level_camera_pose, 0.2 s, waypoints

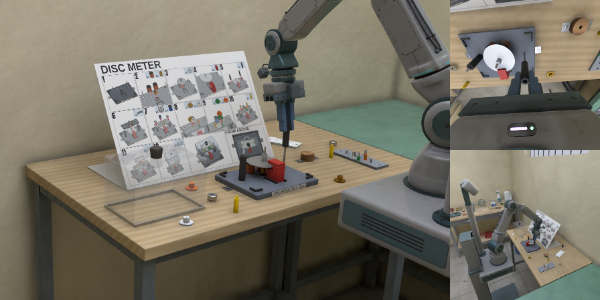R 191 491 1734, 14 98 -16, 77 0 63, 16. Base. Camera 631, 2 31 95, 100 -5 0
R548623683514598484577500563016 B500500500

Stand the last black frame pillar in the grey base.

R548627683514598484577500564012
